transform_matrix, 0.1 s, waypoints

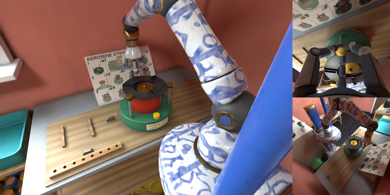R 604 51 986, 0 0 -100, -76 -65 0, 22, tips 0 -18 146, 18 2 145, -14 14 146. Base. Camera -107 336 1366, 73 -36 -58, -46 -89 -3
matrix: 0.652 -0.758 -0.003 0.604 -0.758 -0.652 0.001 0.051 -0.003 0.002 -1.000 0.986; gripper: 0.022; thumb: 0.000 -0.018 0.146; index: 0.018 0.002 0.145; middle: -0.014 0.014 0.146
base: 0.000 0.000 0.000

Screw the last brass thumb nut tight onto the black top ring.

matrix: 0.648 -0.762 -0.003 0.603 -0.762 -0.648 0.000 0.052 -0.002 0.002 -1.000 0.987; gripper: 0.009; thumb: 0.000 -0.019 0.146; index: 0.019 0.003 0.145; middle: -0.015 0.014 0.146
